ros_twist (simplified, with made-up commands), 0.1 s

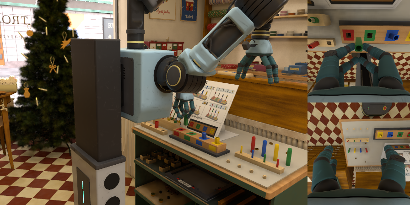R 391 -272 355, 0 0 -100, 0 100 0, 112, tips 19 -66 131, 19 66 131, -19 66 131, -19 -66 131. L 377 76 135, 0 1 -100, 0 -100 -1, 11, tips 19 13 130, 19 -14 130, -19 -7 128, -19 6 128. Base. Camera -483 -801 481, 60 77 -23, 79 -61 1

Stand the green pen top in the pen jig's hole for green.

right_twist: {linear: {x: 0.000, y: 0.000, z: 0.000}, angular: {x: 0.00, y: 0.00, z: 0.00}}
right_gripper: {position: 0.112}
right_thumb: {thumb_x: 0.000, thumb_y: 0.000, thumb_z: 0.000}
right_index: {index_x: 0.000, index_y: 0.000, index_z: 0.000}
right_middle: {middle_x: 0.000, middle_y: 0.000, middle_z: 0.000}
right_ring: {ring_x: 0.000, ring_y: 0.000, ring_z: 0.000}
left_twist: {linear: {x: 0.015, y: -0.040, z: -0.036}, angular: {x: 0.00, y: 0.00, z: 0.00}}
left_gripper: {position: 0.000}
left_thumb: {thumb_x: 0.000, thumb_y: 0.000, thumb_z: 0.000}
left_index: {index_x: 0.000, index_y: 0.000, index_z: 0.000}
left_middle: {middle_x: 0.000, middle_y: 0.000, middle_z: 0.000}
left_ring: {ring_x: 0.000, ring_y: 0.000, ring_z: 0.000}
cmd_vel: {linear: {x: 0.000, y: 0.000}, angular: {z: 0.00}}
